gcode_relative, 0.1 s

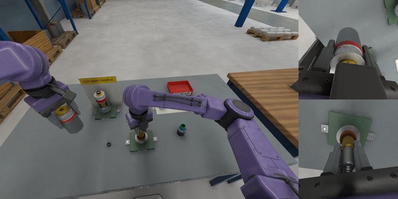R 408 -4 109, 0 0 -100, 35 -94 0, 25. L 407 243 246, 0 0 -100, 79 -61 0, 55. Base. Head -7 46. Camera 131 -9 589, 69 -8 -72, -12 -99 0

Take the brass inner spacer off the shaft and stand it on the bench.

T1 G91 G1 X0.1 Y0.1 Z15.9 A0.0 B0.0 C0.0 S0.3
T2 G91 G1 X0.0 Y0.0 Z0.0 A0.0 B0.0 C0.0 S45.1
